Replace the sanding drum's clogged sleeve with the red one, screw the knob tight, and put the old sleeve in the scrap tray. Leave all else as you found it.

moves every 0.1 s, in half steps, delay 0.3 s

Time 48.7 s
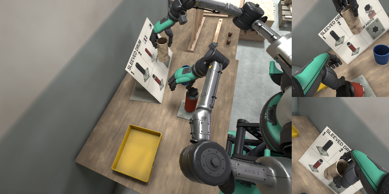C555 R507625412500600500400500506048t515514624i521578626m504577625r488570622l472572609e606613429 L528648363501600500594499467041t514473622i521417625m504417625r487417621l472415610e526605272

L510502463t488501500i500509500m500508500r500508500l500507500
L531502493t488499500i500512500m500512500r500512500l500511500
Rt501521497 L531500510498500500500i500512500m500512500r500512500l500510500
Rm501491498 L516498509i500510500m500511500r500511500l500510500
Lt500489500i500501500m500498500r500502500l500503500
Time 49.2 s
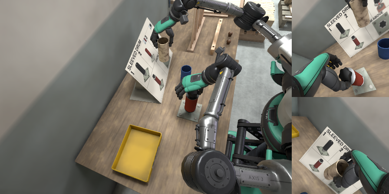C555 R508625411500600500400500506048t515514624i521578626m504577625r488570622l472572609e606613429 L533648353501600501597500477054t518491625i521423625m504422625r487422621l472420610e526604267

Rt501522496i499487497m501492498 Lt501476498i500506498m501500499
Lt502467494i499511496m501503498
Lt502473493i499513496m501505498
Rt502524496 Lt502472492i499520495m500512497r500502500l500502500
Rt502526495i499486498m500491498 L500500502500508500500r500506500l500506500
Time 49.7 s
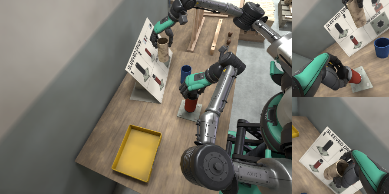C555 R507625411500600500400500506048t515514625i521577625m504576625r488570622l472572609e606613429 L536648354500600500597500477037t516481624i521430625m504428625r487431621l472429610e527604270

L500502502500524502500i499521494r500506500e497504478
L500502502500552500500t503472492
Ri500485497 L500502500500586500500e493528422
Rt502524495 L500502500500610500500
L500502498500620500500
